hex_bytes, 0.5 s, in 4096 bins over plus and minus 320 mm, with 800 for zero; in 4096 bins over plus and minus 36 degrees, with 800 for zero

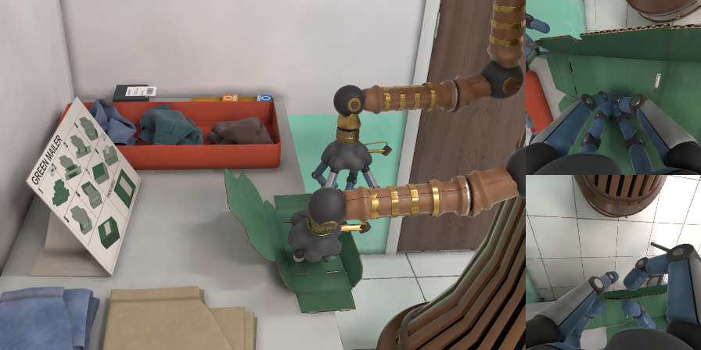R 241 950 1384, 2 98 -18, -62 -13 -78, 14, tips 0 0 179, 34 0 132, 0 34 132, -34 0 132. L 130 954 1179, -5 84 54, 77 38 -51, 0, tips 0 6 178, 10 -2 180, 1 -11 181, -9 -3 179. Base. Camera 976, 1 53 85, 100 -2 0

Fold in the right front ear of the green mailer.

7688C876A800800800ED2800800800800800800800800800800800800800800800800800800FF3800800800800800800800800800800800800800800800
